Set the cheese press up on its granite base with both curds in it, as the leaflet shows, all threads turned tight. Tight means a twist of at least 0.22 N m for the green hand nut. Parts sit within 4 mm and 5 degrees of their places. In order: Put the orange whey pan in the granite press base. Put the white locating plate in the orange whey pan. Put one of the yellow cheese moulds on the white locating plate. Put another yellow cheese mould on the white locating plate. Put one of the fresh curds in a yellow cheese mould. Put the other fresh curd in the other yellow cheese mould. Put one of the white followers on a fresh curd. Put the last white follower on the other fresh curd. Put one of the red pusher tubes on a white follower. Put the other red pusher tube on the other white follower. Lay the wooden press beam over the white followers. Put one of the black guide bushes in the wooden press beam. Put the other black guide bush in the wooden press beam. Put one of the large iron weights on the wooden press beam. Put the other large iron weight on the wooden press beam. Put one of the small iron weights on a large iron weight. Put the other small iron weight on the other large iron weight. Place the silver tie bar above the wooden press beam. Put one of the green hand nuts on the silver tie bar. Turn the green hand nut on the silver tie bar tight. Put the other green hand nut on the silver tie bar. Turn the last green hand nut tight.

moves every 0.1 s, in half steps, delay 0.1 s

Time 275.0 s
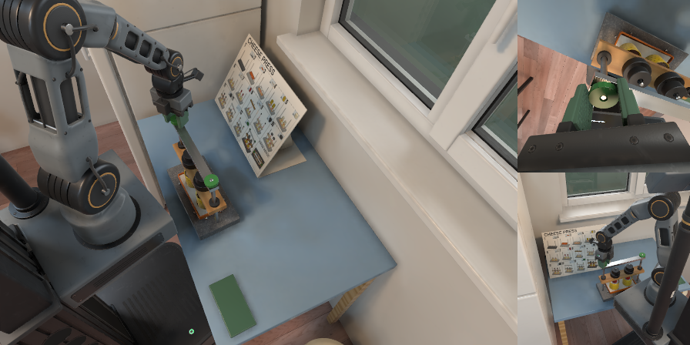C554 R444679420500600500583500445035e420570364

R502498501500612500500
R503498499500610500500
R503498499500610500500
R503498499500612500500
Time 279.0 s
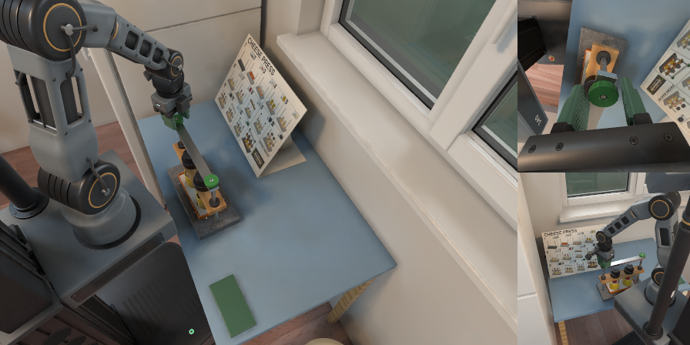C554 R445679420500600500548500587044e419570364

R500500500500386500500
R500500500500386500500
R500500500500386500500
R500500500500392500500
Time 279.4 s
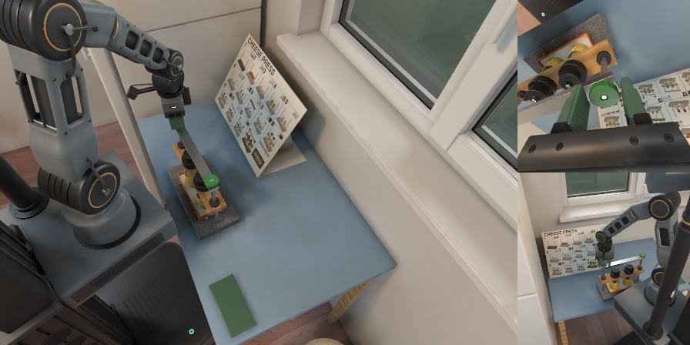C554 R445679420500600500466500594044e420570364

R500500500500406500500
R500500500500442500500
R500500500500478500500
hold
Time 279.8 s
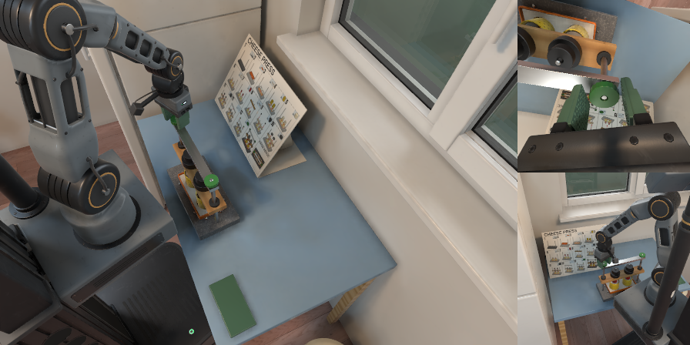C554 R445679420500600500421500562044e420570364

hold
R500500500502508501460
R500500500500520500460
R500500500500538500460
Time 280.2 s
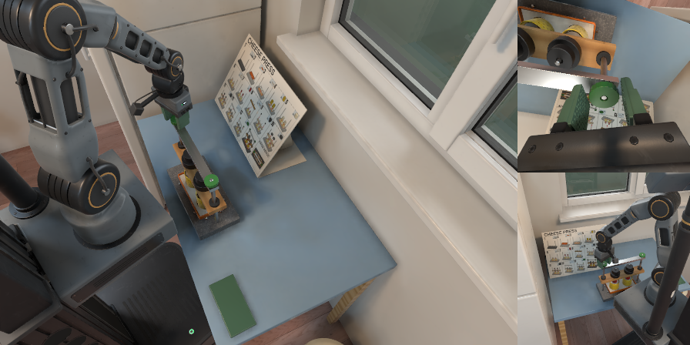C554 R445679420500600500424500565044e420570364

R500500500500556500500
R501500498500580500460
R501500498500598500500
R501500498500604500500
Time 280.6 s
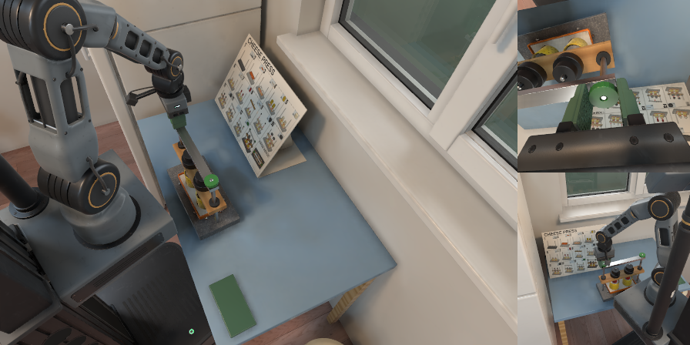C554 R445679420500600500472500596035e420570364

R501500498500606500500
R501500498500606500500
R501500498500606500500
R501500498500608500500
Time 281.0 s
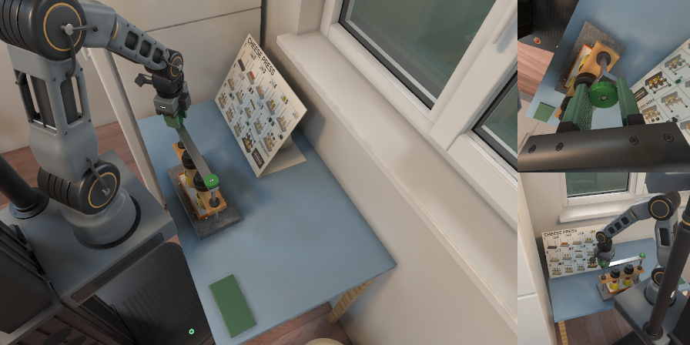C554 R445679420500600500539500592035e420570364

R501500498500608500500
R501500498500606500500
R501500498499606502500
R501500498499608502500
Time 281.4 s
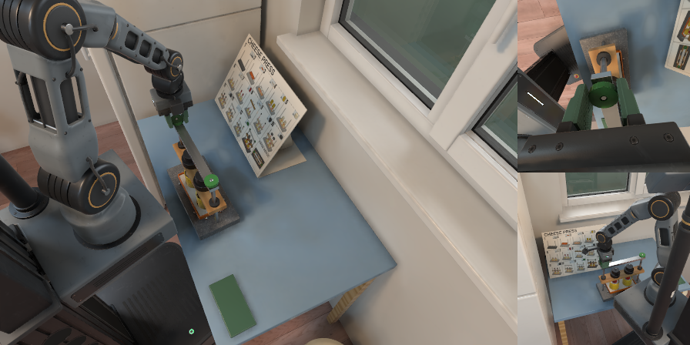C554 R445679420500600500593500537035e419570364

R501500498500608500500
R501500498500606500500
R501500498499606502500
R501500498499606502500
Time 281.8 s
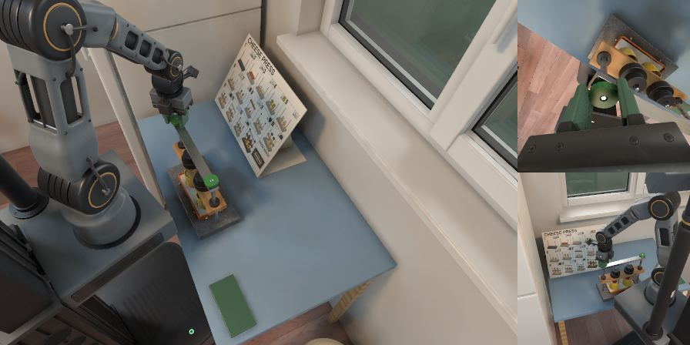C554 R445679420500600500592500460035e419570364

R503500499500608500500
R503500499500608500500
R503500499500608500500
R503500499500606500500
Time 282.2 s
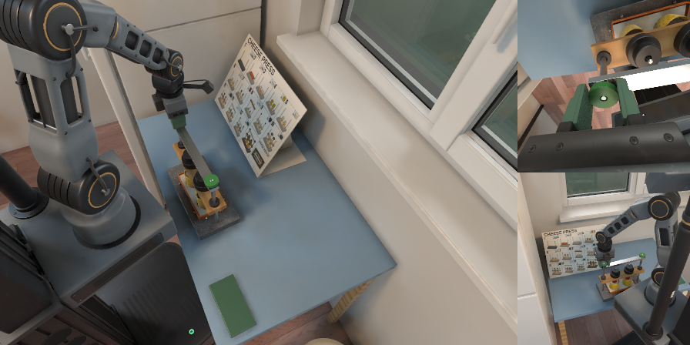C554 R444679420500600500535500406035e420570364

R503500499500606500500
R503500499500606500500
R503500499500606500500
R501500498500606500500
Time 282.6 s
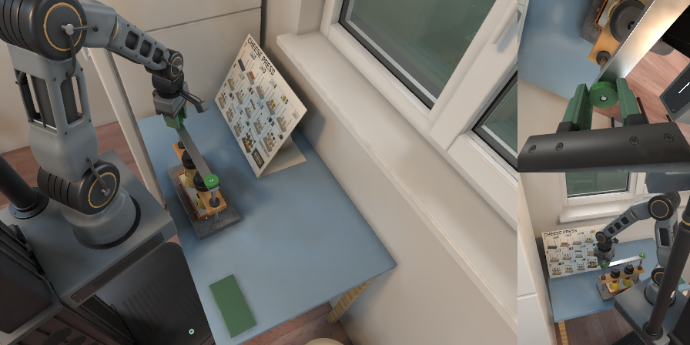C554 R444679420500600500450500414035e420570364

R501500498500608500500
R501500498500606500500
R501500498500606500500
R501500498500600500500
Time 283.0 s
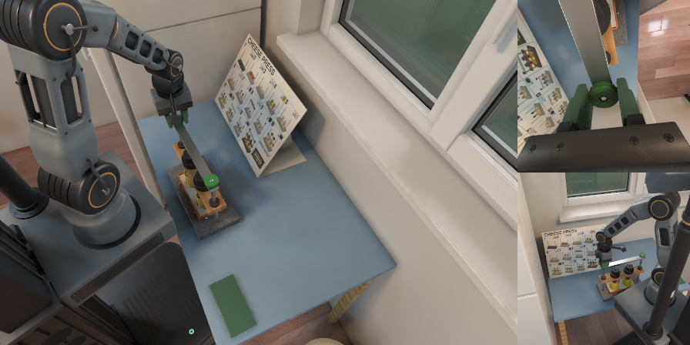C554 R445679420500600500406500466035e420570364

R501500498500588500500
R501500498500554500500
hold
hold
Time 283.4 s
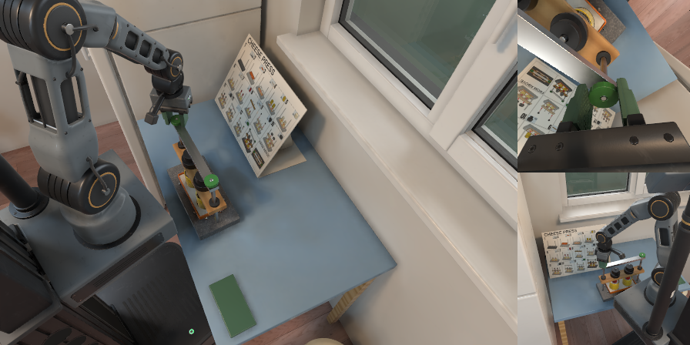C554 R445679420500600500401500517035e420570364

hold
R501500498500492500510
R501500498500480500500
R501500498500460500500
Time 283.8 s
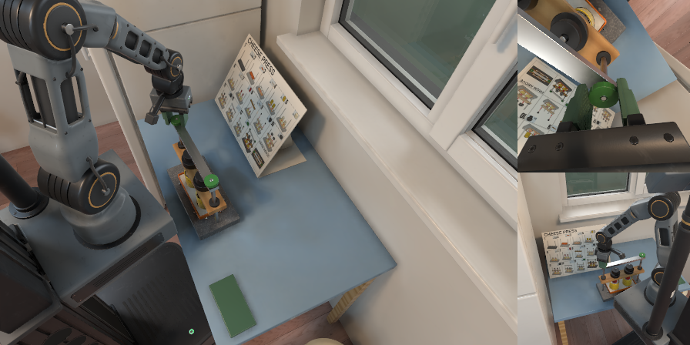C554 R445679420500600500401500513035e420570364

R501500498500438500500
R500500500500414500500
R500500500500396500500
R500500500500388500500
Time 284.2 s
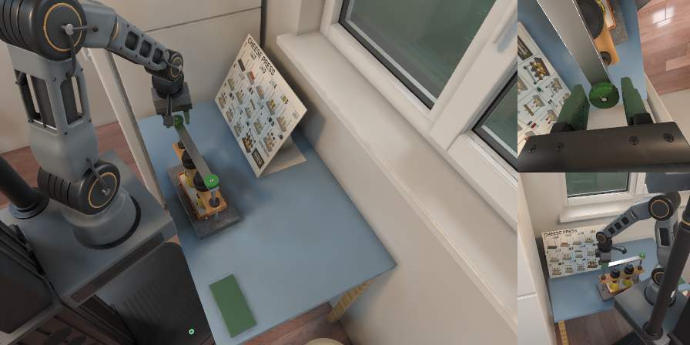C554 R445679420500600500407500462045e420570364

R500500500500384500500
R500500500500384500500
R500500500500386500500
R500500500500388500500
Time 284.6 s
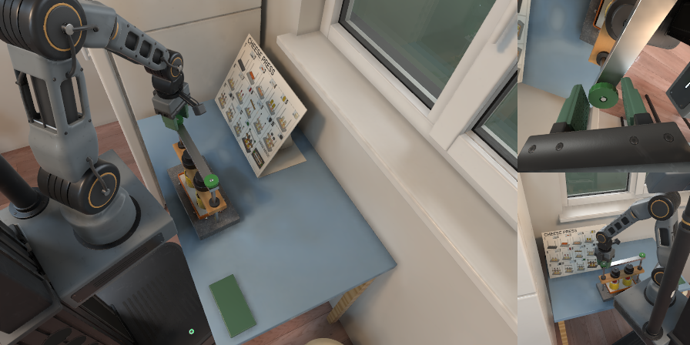C554 R445679420500600500478500403045e420570364

R500500500500386500500
R500500500500386500500
R502500501500384500500
R502498501500386500500
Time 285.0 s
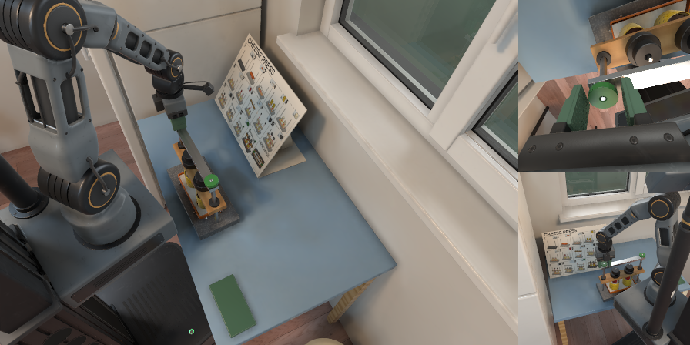C554 R445679420500600500549500413045e420570364

R500498500500386500500
R500500500500386500500
R500500500500386500500
R500500500500384500500
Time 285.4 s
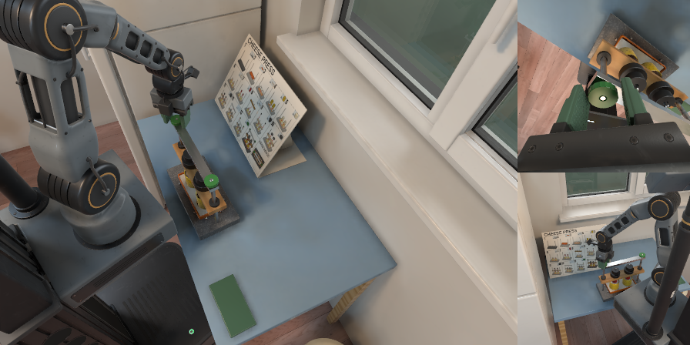C554 R445679420500600500599500490045e420570364

R500500500501386498500
R500500500501386498500
R500500500500384500500
R500500500500386500500
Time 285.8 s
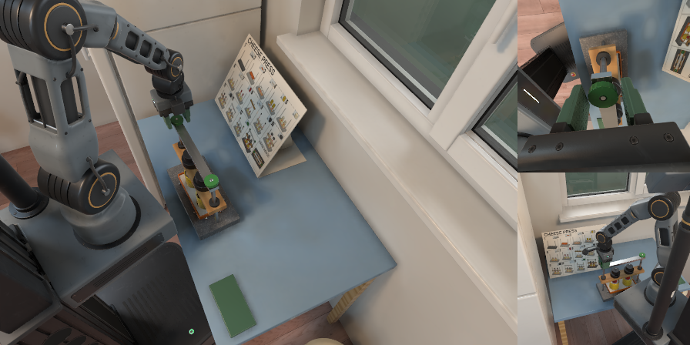C554 R445679420500600500580500560045e420570364

R500500500500386500500
R500500500500384500500
R500500500500386500500
R500500500500386500500
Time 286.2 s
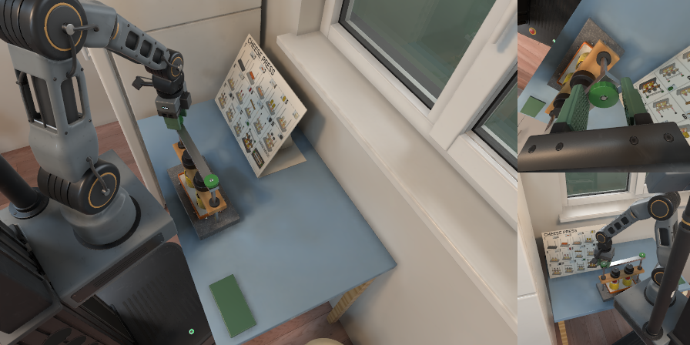C554 R445679420500600500508500600045e420570364

R500500500500388500500
R500500500500392500500
R500500500500406500500
R500500500502442501500
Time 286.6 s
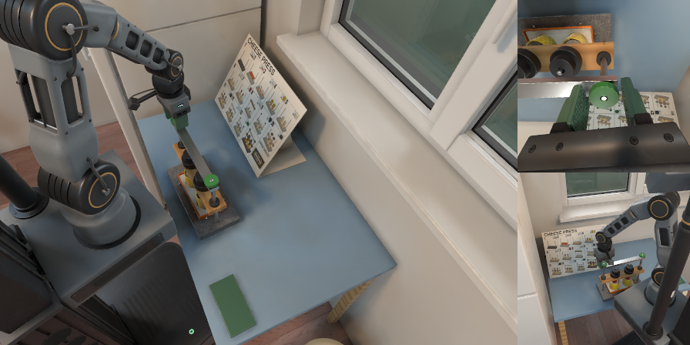C554 R445679420500600499433500574045e420570365

hold
R501498498500498500500
hold
R500500500500502500460
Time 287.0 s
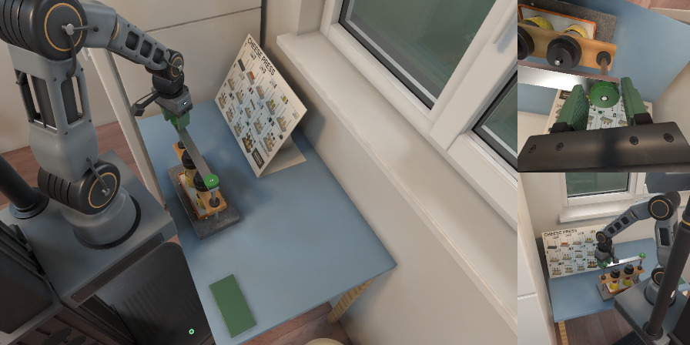C554 R445679420500600500421500562045e420570364

R500502500500508500460
R500500500500518500460
R500500500500538500500
R500500500500558500500
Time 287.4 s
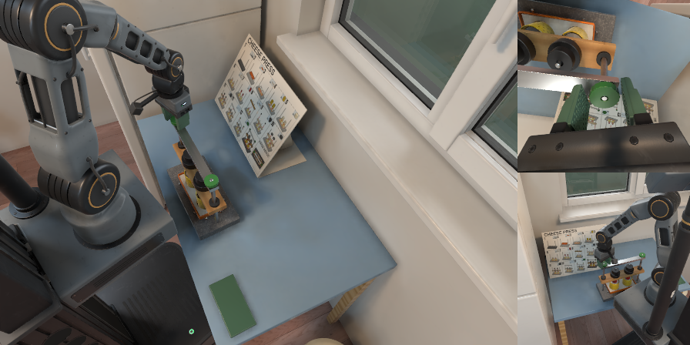C554 R445679420500600500428500569040e420570364

R500500500500580500464
R501500498500596500500
R501500498500606500500
R501500498498608499500
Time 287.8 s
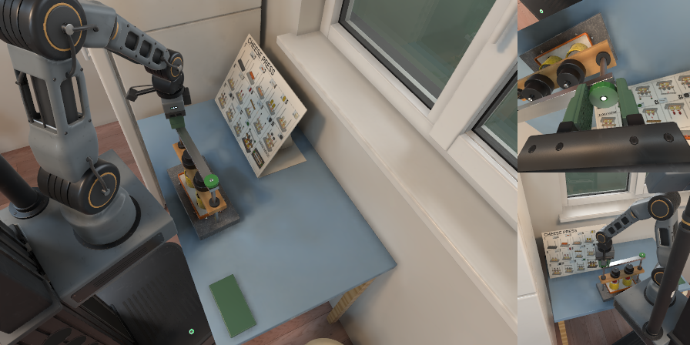C554 R445679420500600500482500598034e420570364

R501500498499606502500
R501500498499606502500
R501500498500606500500
R501500498498608499500
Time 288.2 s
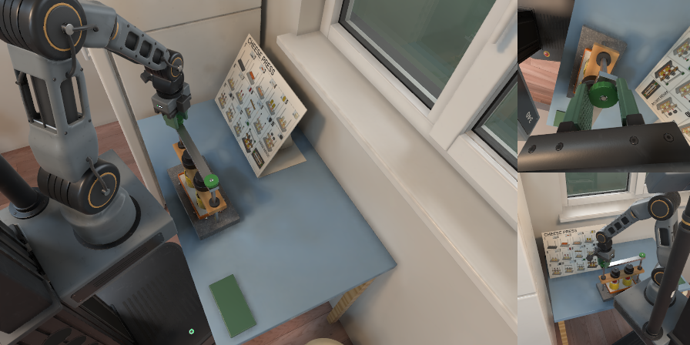C554 R445679420500600501557500582034e420570364

R501500498497608501500
R501500498499606502500
R501500498500606500500
R501500498500606500500
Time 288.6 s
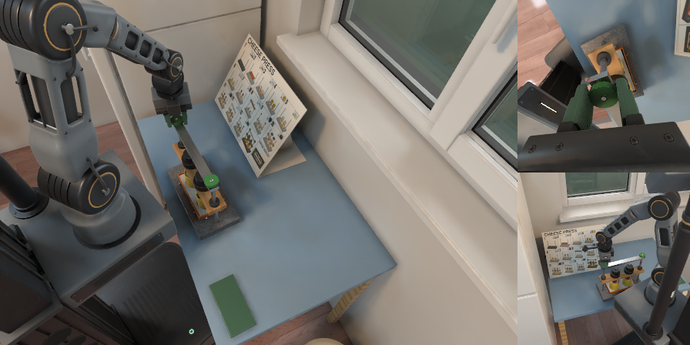C554 R445679420500600500599500517034e420570364

R501500498499608502500
R501500498499608502500
R501500498500608500500
R503500499500606500500
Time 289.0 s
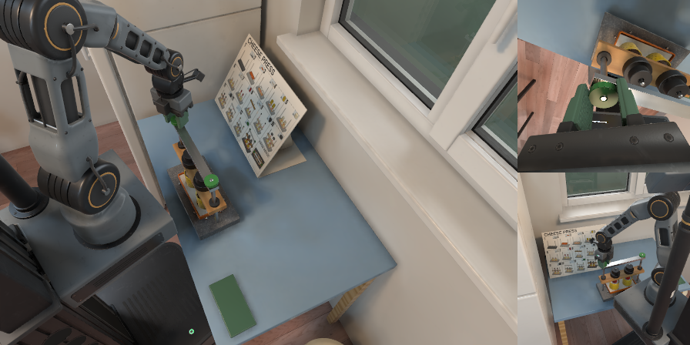C554 R445679420500600500575500434034e420570364

R503500499500606500500
R503500499500608500500
R503500499500608500500
R503500499500606500500
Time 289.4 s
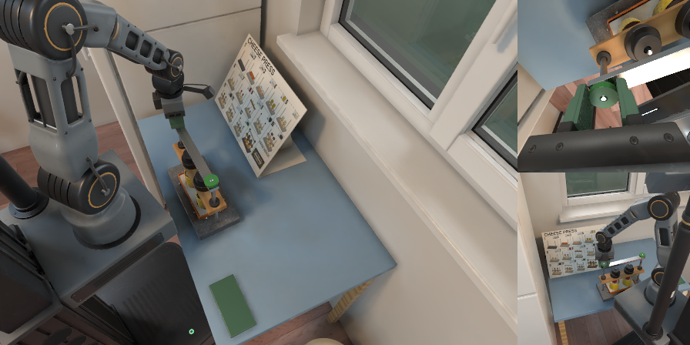C554 R444679420500600500515500401034e420570364

R503500499500606500500
R501500498500608500500
R501500498500608500500
R501500498500608500500
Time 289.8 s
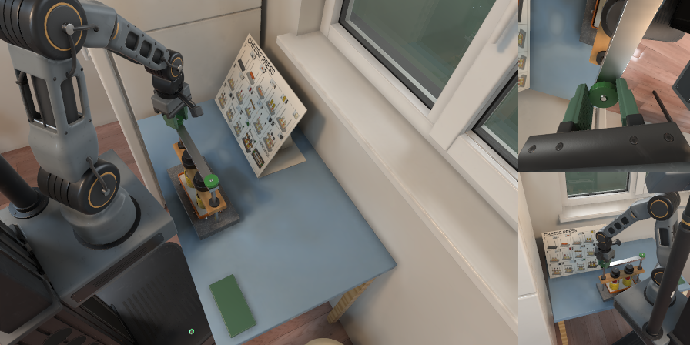C554 R445679420500600500440500420034e420570364

R501500498500606500500
R501500498500606500500
R501500498500600500500
R501500498500588500500
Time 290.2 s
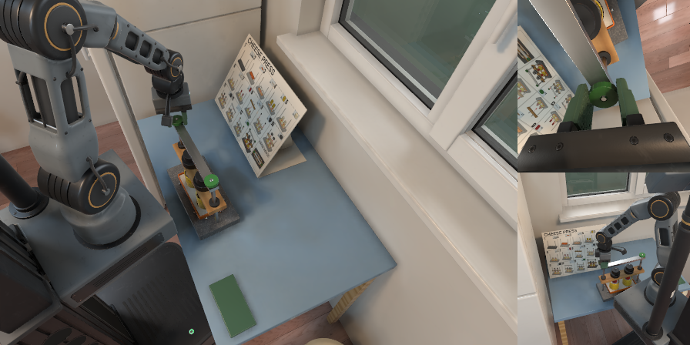C554 R445679420500600500401500485034e420570364

R501500498500554500500
hold
hold
hold
